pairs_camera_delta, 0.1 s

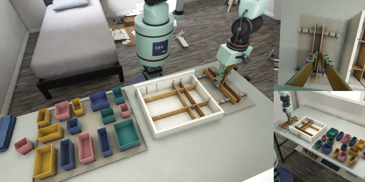R 478 -51 899, 6 66 75, -95 27 -17, 13. Camera 713, -5 -66 -75

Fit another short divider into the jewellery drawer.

position x=+0 y=-1 z=-1 grip=-13
